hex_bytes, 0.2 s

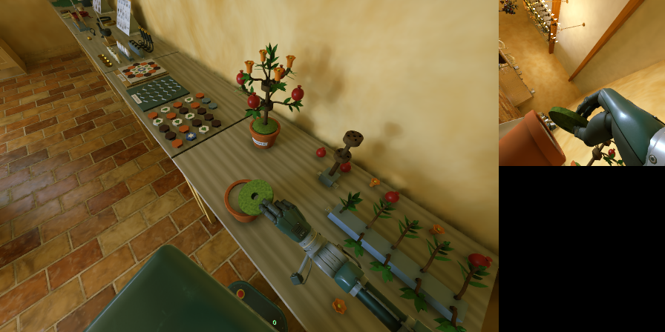R 50 521 242, -55 33 77, -48 -88 3, 14, tips 15 30 124, 24 59 125, 6 59 125, -11 42 56, -22 42 51. Base. Camera 1514, 0 79 61, 100 0 0

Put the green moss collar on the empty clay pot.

7ED8427DD80D779640FF3800800800800800800800800800800800800800800800800800800
